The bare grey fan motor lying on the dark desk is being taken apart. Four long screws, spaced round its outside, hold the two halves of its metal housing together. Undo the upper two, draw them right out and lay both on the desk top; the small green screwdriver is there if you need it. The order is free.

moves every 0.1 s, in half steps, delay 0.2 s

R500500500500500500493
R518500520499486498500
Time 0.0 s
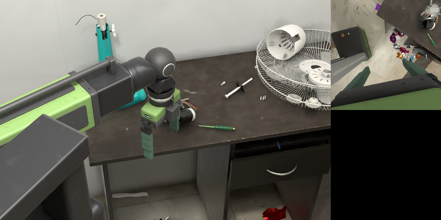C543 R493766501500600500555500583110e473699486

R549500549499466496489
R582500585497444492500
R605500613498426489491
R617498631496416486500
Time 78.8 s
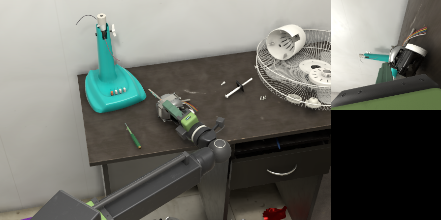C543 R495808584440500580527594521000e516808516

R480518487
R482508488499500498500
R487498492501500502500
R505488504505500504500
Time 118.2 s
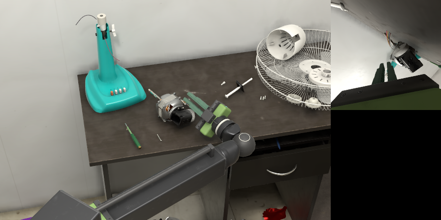C543 R514806590439496579434558452011e534809523

R503508491439498571500
R503510493441498567500
R499512496442500562500
R496516501447500554500
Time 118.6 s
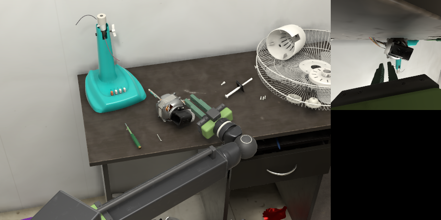C543 R515807588439498579421511439014e535809521

R492518503453500545500
R490520507462500537500
R490520507468502528500
R492514505479502519500
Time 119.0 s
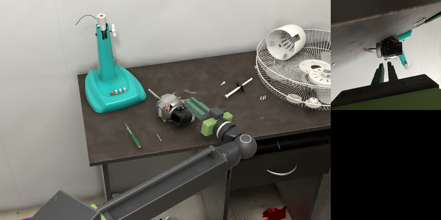C543 R514810588439502579423474441014e534808521

R495508503
hold
hold
hold
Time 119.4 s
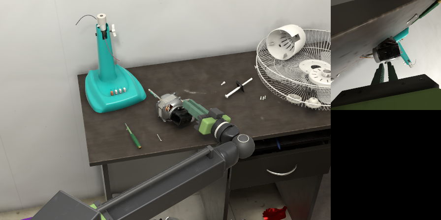C543 R513812589439504579426462445014e533809522

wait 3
R498500504
R494502506499498498500
R492500510
R492500510
hold
hold
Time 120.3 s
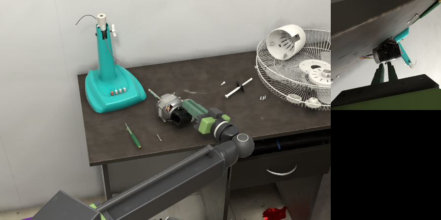C543 R512812590439505579426462445014e533809523

R498498501500500500486
hold
hold
hold
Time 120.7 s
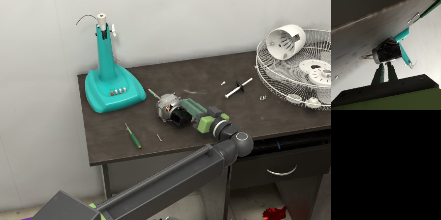C543 R512812591438505579426462444006e533809523

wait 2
R500496500
R501494497501500502500
R502490496
R504488492504500502500
R508486490505500504500
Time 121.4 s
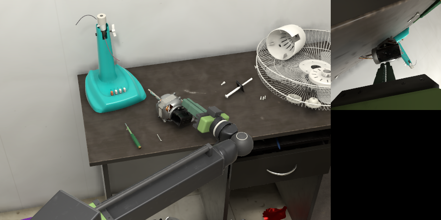C543 R512812590438505579426462444006e533808523

R511488488
R513490487
R512492485504502502500
R510496489
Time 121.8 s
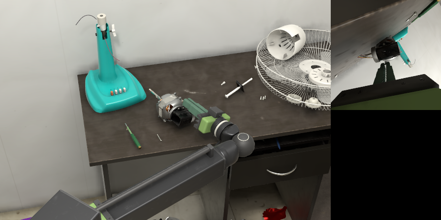C543 R513810589438503579427462444006e534808522

hold
hold
hold
hold
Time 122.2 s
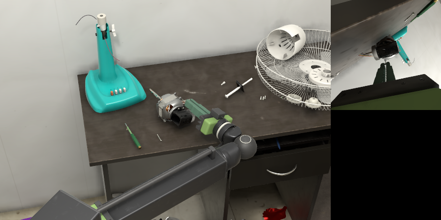C543 R514810587439502579426463444006e535808520

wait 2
R502488499505500504500
R502472496510500508500
R508450490518500512500
R511436481526502514500
R516442456530508502500
R519460430530516487500
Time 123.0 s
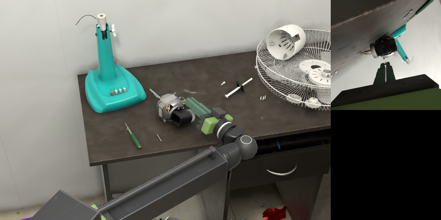C543 R515805587439496579428463442006e535808520

R512492409525522469500
R498524403515526457500
R471556416503524453500
R447578434489524454500
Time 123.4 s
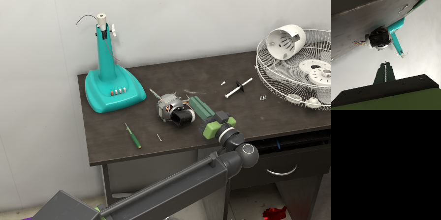C543 R517800576445488582421477443006e532808506

R428588459480520458500
R420592476473518465500
R424588490470514472500
R435584495469510478500
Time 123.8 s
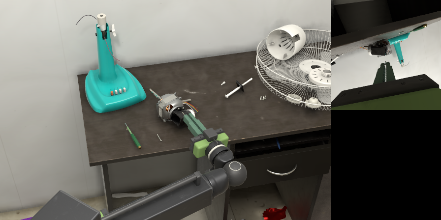C543 R510811566455503589411495455006e516809494

R456572498472506483500
R476558499477504487500
R490538499485502491500
R497522499489500495511
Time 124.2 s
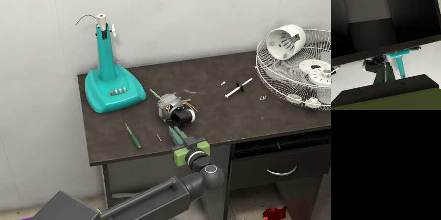C543 R500823566461521590408499460006e505809492

hold
R500504500497500499500
hold
hold
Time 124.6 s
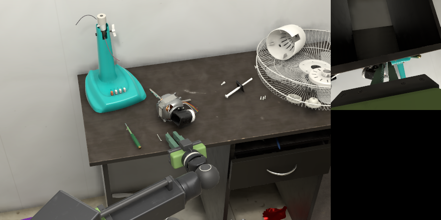C543 R500827565462527588408500461017e504808493

hold
R498496501
R498490501e500492500
R500478500e500480500
R500462500e500464500
R500448500e500450500
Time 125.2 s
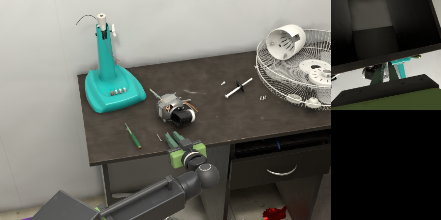C543 R500826565462527588408499461017e504807493

R500434500e499442498
R500424500e501438497
R500422500e501436497
R500428500e499436498
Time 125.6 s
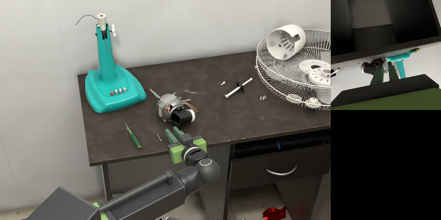C543 R500819565462527589408499461017e504799493

R500428500e499438498
R500432500e500438500
R498432501e500438500
R498434501e500438500
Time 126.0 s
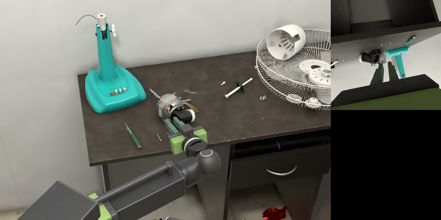C543 R500808565462526589408499461017e504789493

R498430501e500438500
R500432500e500438500
R500430500e500438500
R500432500e500438500
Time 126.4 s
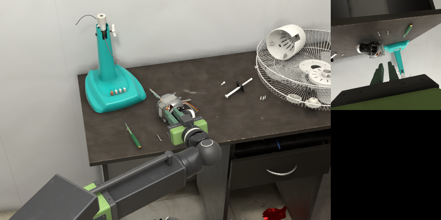C543 R500798565462526589408499461017e504779493

R500432500e500438500
R500430500e500438500
R500432500e500438500
R500434500e500438500
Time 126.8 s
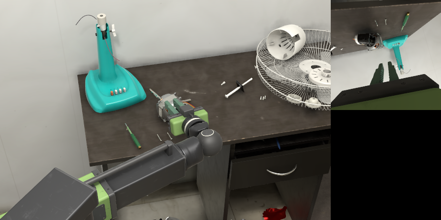C543 R500788565462526589408499461017e504769493

R500442500e498438501
R498454501e498446501
R498468501e498464501
hold
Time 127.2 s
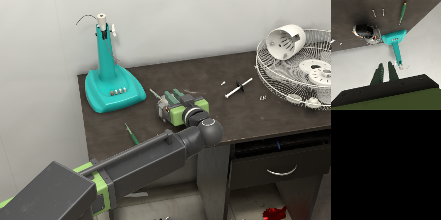C543 R500778565462527589408499461017e504759493

hold
hold
hold
R475532509485494495500
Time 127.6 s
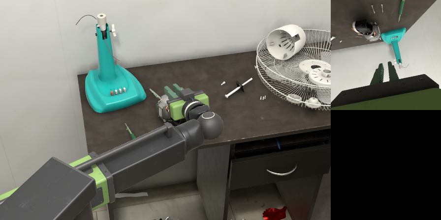C543 R500775565462527588408499461017e504757493

R453568519470488494503
R427604527452482489500
R414626525439480487500
R407640518429480482500
R409644507421480478503
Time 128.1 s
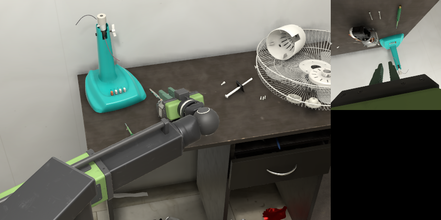C543 R492785568458542581410496456020e499757502

R416642496418482473500
R428632485416486467500
R441618476414490461500
R456598469417492454503
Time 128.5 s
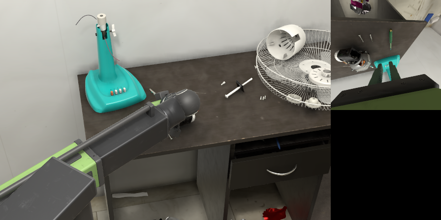C543 R478807570458574553414486450023e487757520

R471574467421496449500
R482550466426498446500
R492526469435500445500
R498506475442502445500
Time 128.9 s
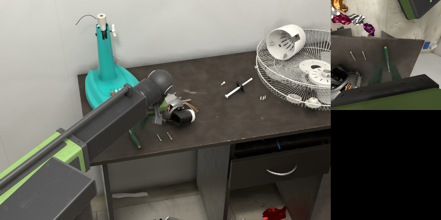C543 R471822565477596514413485453026e469757539

R502492482454504449500
R504482488463504455503
R503484493476502468500
R503488498
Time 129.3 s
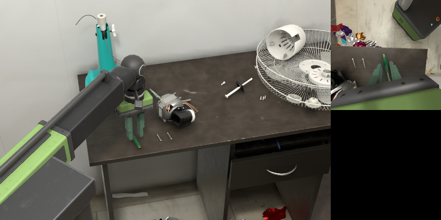C543 R471823561505599484410497457026e454757552

R502494499495500492500
hold
hold
hold
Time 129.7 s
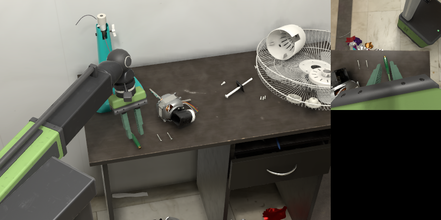C543 R471821561515596476410504457029e449757555

R498500501
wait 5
R500504500
R500518500e500518500
R500534500e500534500
R500546500e500546500
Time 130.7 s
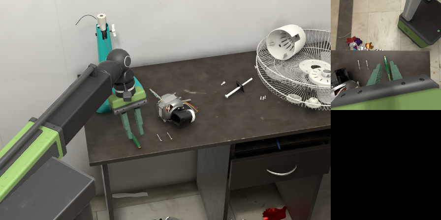C543 R471822561515596476410504457029e449758555

R500544500e500544500
hold
hold
hold
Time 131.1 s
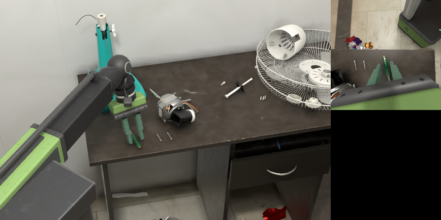C543 R471828561515596476410504457029e449764555

hold
R500500500500500500471
hold
hold
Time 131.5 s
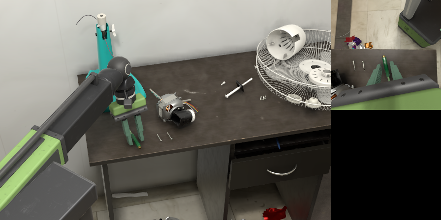C543 R471829561515596476410504457023e449764555

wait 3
R500496500
R500484500e500486500
R500466500e500468500
R500448500e498452504
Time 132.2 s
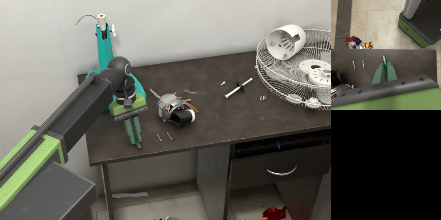C543 R471828561515596476410504457012e449764555

R500430500e497442507
R500424500e496438508
R500424500e496436508
R500424500e496436505
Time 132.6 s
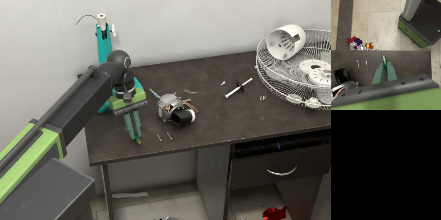C543 R471820561516596476410504457012e449756555

R500424500e498438504
R500430500e500438500
R500444500e504442495
hold
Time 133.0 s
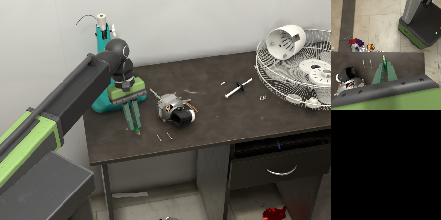C543 R471810561516595475410504457012e449746556

hold
hold
hold
R501500502
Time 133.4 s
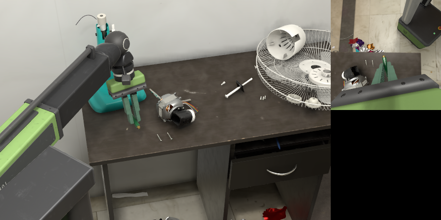C543 R471805561515596476410504457012e449741555

R519500507500492500500
R540502517501484502500
R567502525502472503500
R587504531503464505500
R605504536505456504500
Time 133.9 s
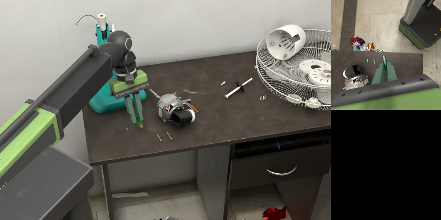C543 R476806563516596478413503452012e453741556

R621504538505452504500
R634502536506446501500
R643502535504444499500
R651500533503442498500
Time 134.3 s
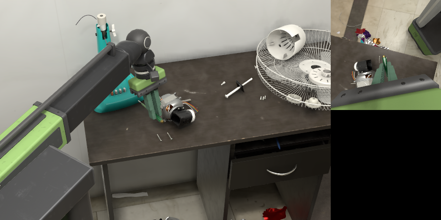C543 R493806568518597484427502432012e468741558

R653498529502442496500
R652498524501442494500
R649496519501444494500
R643496514500448493500
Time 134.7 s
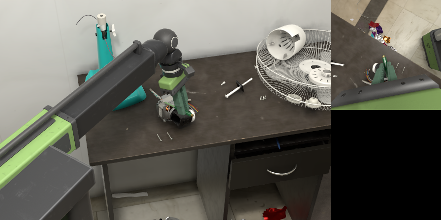C543 R516806573522597491451503413012e486741559

R631496510497454492500
R614494506497460492500
R593494503497468492500
R563496502499478496500
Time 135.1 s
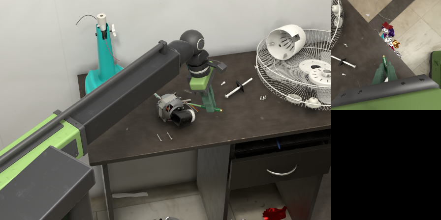C543 R537806575527596497475504403012e503741558

hold
hold
hold
hold
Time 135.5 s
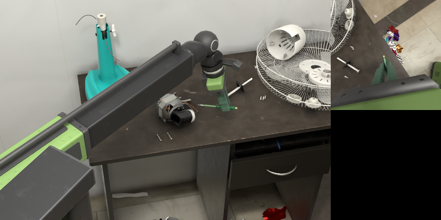C543 R545805575529596499485504401012e509741557

hold
R498508501e498510501
R498524501e498524501
R498544501e500542500
R500562500e503556501
R500576500e507562500
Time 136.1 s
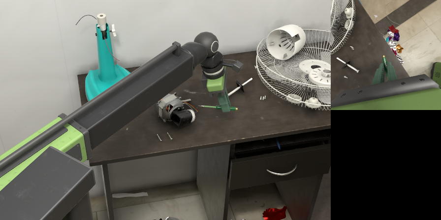C543 R545808575529596499485504401012e509744557

R500576500e507564500
R500576500e506564501
R500572500e500562500
R500570500e498562501
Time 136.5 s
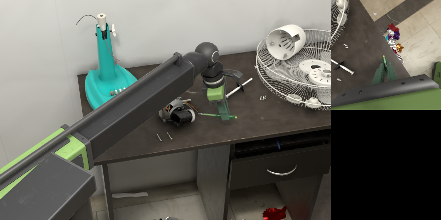C543 R545818575527596500485504401012e510753557

R500562500e493562500
R500546500e493548500
hold
hold
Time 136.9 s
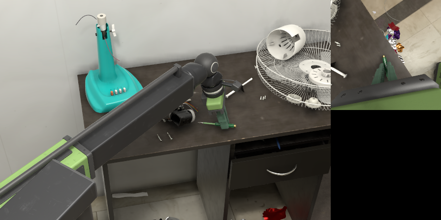C543 R545828575528596499485504401012e509763557

hold
hold
R498500501500500500516
hold
hold
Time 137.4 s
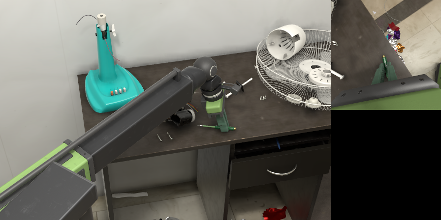C543 R545829575529596499485504401012e509765557

R500500500
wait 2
R500496500
R500484500e498486501
R500468500e498470501
R500450500e496454501
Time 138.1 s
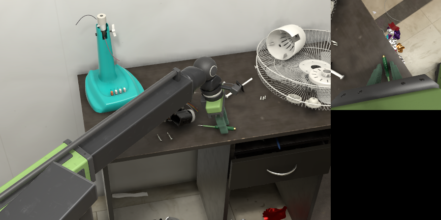C543 R545829575529596499485504401028e509764557

R500432500e493444500
R500422500e490438499
R498422501e490436499
R500424500e494436499
